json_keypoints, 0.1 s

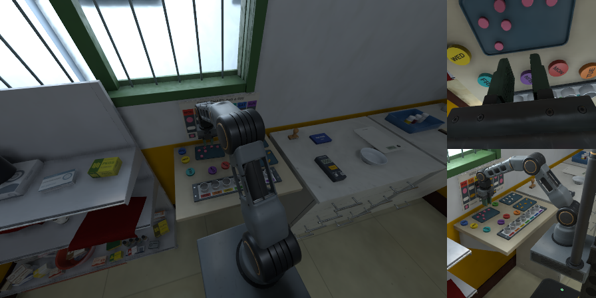R 587 45 104, -1 -1 -100, -11 -99 1, 25. Base. Camera 17 142 649, 66 -21 -72, -30 -95 0
{"arm": {"points": [588.5, 46.5, 223.6, 589.8, 67.2, 103.3, 584.8, 22.9, 103.9]}, "base": [0.0, 0.0, 0.000]}

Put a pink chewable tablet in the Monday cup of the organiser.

{"arm": {"points": [604.4, 64.3, 190.5, 607.4, 85.8, 70.4, 601.9, 41.5, 70.6]}}
